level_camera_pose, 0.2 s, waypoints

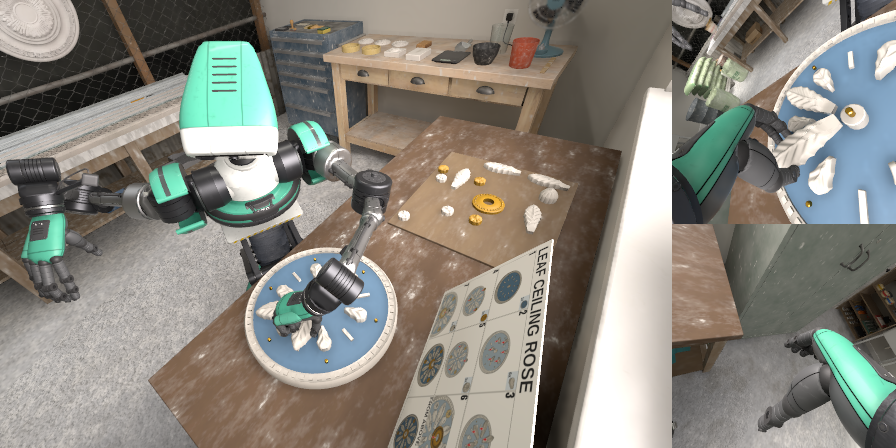R -591 466 407, 1 100 2, 12 2 -99, 96, tips 15 -12 123, 21 106 124, 4 107 126, -12 107 121, -28 104 102. L -136 605 327, -4 99 -12, 94 -1 -34, 38, tips 15 -20 124, 24 -74 126, 6 -73 125, -11 -43 56, -22 -42 51. Base. Camera 1486, -7 68 73, 99 10 0
R352617352501600502512502401096t500500500i500500500m500500500r500500500l500500500 L466651332496599488594499466038t500500500i500500500m500500500r500500500l500500500 B500500500

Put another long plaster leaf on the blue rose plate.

R352616352l500499500 L463654329495599487593500462024t502473493i498516497m500512496l501501500
